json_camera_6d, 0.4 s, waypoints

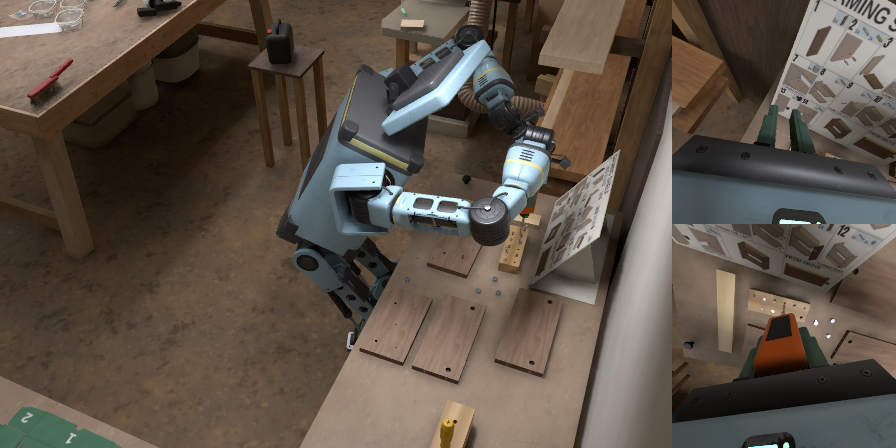R 559 -77 1935, 5 73 68, 9 68 -73, 42. L 671 -219 2132, 74 57 36, -17 67 -72, 18. Base. Camera 2312, -5 -73 -68
{"right": {"position": [0.559, -0.077, 1.935], "rotation": [0.995, -0.099, 0.026, 0.086, 0.677, -0.731], "gripper": 0.042}, "left": {"position": [0.671, -0.219, 2.132], "rotation": [0.656, -0.469, -0.591, -0.166, 0.675, -0.719], "gripper": 0.018}, "base": [0.000, 0.000, 0.000]}

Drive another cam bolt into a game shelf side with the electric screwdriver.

{"right": {"position": [0.505, -0.117, 1.974], "rotation": [0.995, -0.100, 0.025, 0.086, 0.677, -0.731], "gripper": 0.032}, "left": {"position": [0.671, -0.219, 2.132], "rotation": [0.656, -0.469, -0.591, -0.166, 0.675, -0.719], "gripper": 0.018}, "base": [0.000, 0.000, 0.000]}
